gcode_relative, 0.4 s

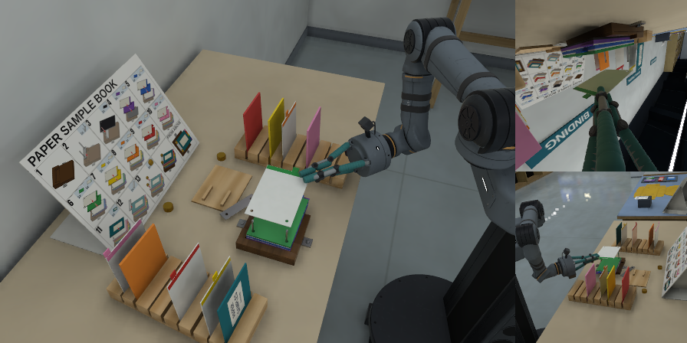R 495 25 120, 85 52 -5, -46 70 -54, 5. Base. Camera 514 709 832, 9 -69 -72, -99 -13 0

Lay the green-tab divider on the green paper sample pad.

G91 G1 X-1.3 Y1.8 Z-17.1 A0.0 B0.0 C0.0 S0.0
